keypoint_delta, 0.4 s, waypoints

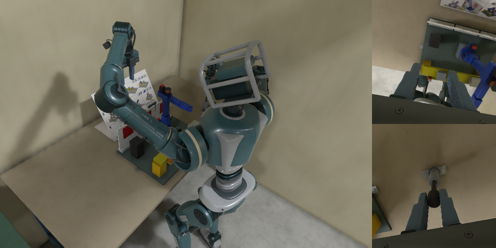R 224 868 1340, 0 100 1, 59 0 80, 19. L -209 542 893, 0 100 -1, 59 0 80, 44. Base. Camera 1029, 6 65 75, 100 -9 0

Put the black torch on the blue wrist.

R486422459503499503497499495 L500500500 B500500500
